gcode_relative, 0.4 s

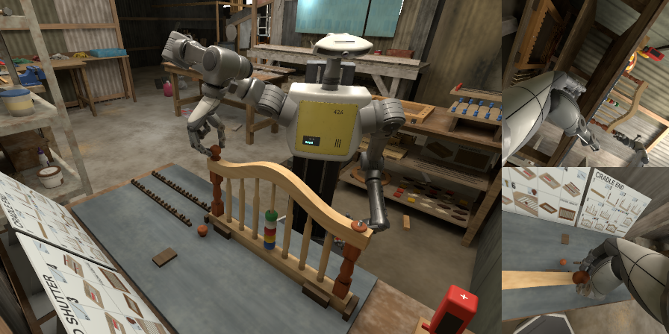R 489 -334 1055, -17 30 -94, 47 -81 -35, 26, tips 15 29 134, 26 71 135, 7 70 135, -11 46 60. L 259 138 635, 32 -56 77, -84 22 50, 104, tips 9 10 133, 25 -112 135, 6 -113 135, -11 -113 131. Base. Camera 1168 -89 1395, -85 -17 -49, -20 98 2

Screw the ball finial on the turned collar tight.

T1 G91 G1 X-0.1 Y-0.7 Z-0.4 A-0.1 B-0.4 C-41.1 S11.4
T1 M100 (thumb) 1.0 -8.0 2.9
T1 M100 (index) 0.8 2.8 0.5
T1 M100 (middle) 0.3 3.5 2.0
